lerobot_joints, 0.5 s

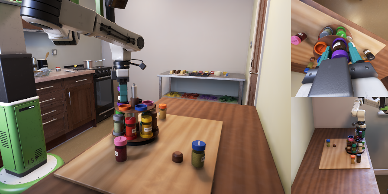R joints 57 96 -104 136 -96 76 44, 598 26 185, 0 0 -100, -56 83 0, 56. Torso joints 481. Base. Camera 1017 -684 386, -39 89 -24, 92 40 -1
{"j1.pos": 57.3, "j2.pos": 96.0, "j3.pos": -103.8, "j4.pos": 135.8, "j5.pos": -95.7, "j6.pos": 75.9, "j7.pos": 44.2, "grip.pos": 60, "t1.pos": 481.0, "forward.pos": 0.0, "left.pos": 0.0, "turn_left.pos": 0.0}

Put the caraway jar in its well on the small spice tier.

{"j1.pos": 58.6, "j2.pos": 100.1, "j3.pos": -97.4, "j4.pos": 136.5, "j5.pos": -88.3, "j6.pos": 77.5, "j7.pos": 42.8, "grip.pos": 60, "t1.pos": 481.1, "forward.pos": 0.0, "left.pos": 0.0, "turn_left.pos": 0.0}
